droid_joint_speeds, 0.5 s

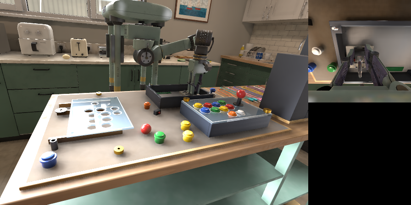R joints -89 106 77 123 69 91 -35, 577 156 63, 1 -1 -100, -2 -100 1, 27. Torso joints 608. Base. Camera 1236 -357 305, -85 38 -38, 38 92 8

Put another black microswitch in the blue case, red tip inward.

[0.01, -0.01, 0.02, 0.00, 0.02, -0.01, -0.01, 0.68, 0.000, 0.000, 0.000, 0.000]
